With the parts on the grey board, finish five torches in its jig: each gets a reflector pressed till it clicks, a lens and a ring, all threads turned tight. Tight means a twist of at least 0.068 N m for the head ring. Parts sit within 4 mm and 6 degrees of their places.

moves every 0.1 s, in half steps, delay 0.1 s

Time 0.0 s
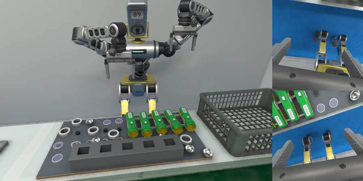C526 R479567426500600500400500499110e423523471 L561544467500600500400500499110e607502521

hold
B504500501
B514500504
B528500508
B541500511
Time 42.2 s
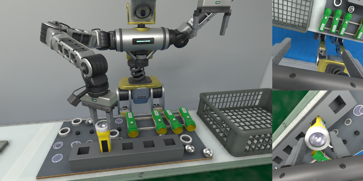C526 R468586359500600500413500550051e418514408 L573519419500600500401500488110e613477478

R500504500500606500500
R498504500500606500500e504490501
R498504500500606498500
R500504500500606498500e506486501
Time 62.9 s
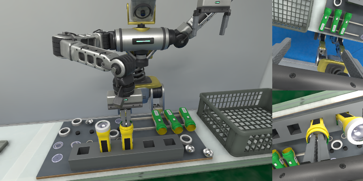C526 R488587361500600499401500489003e430524402 L573519419500600500401500488110e613477478

R498506500
R500500500
R500498500
R500488502500500500495
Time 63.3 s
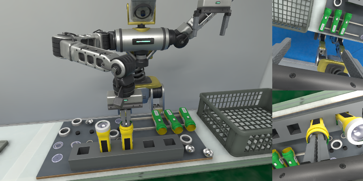C526 R488587361500600500401500489003e430524402 L573519419500600500401500488110e613477478

R500472500
R500470500
R500484500
hold
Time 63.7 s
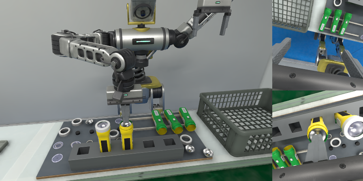C526 R488582361500600500401500489000e430523403 L573519419500600500401500488110e613477478

hold
R500500500
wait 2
R500474510e493482504
R496454526e484472509
R488464551e466478515
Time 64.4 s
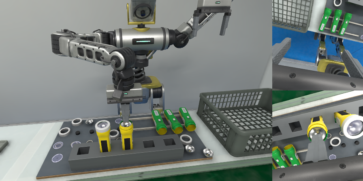C526 R488580362500600500401500489000e429521403 L573519419500600500401500488110e613477478

R483494574500500498540e452488520
R478536585500500498540
R475572591502500500540
R474588593502500500517
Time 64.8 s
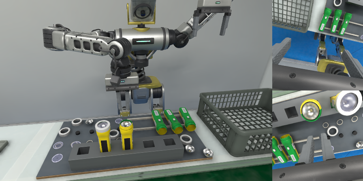C526 R485579376500600499401500489031e420519407 L573519419500600500401500488110e613477478

R474588593
R474586595
R474586595
R474586593e478538515
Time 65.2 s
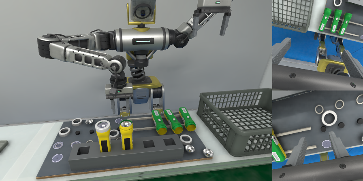C526 R479598397500600500401500489048e410527411 L573519419500600500401500488110e613477478

R475584589e485538513
R479566571
R486546550
R494524525
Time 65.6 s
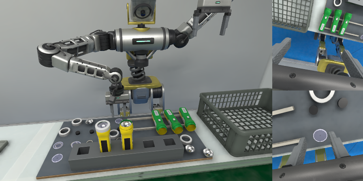C526 R474615415500600500401500489048e406536414 L573519419500600500401500488110e613477478

R498508508
hold
hold
R500516498
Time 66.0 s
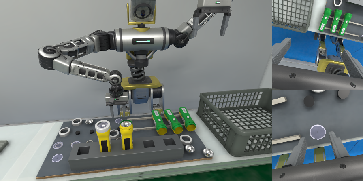C526 R473619419500600500401500489048e406538415 L573519419500600500401500488110e613477478

R500532498
R500538500
R500532500
R500518500
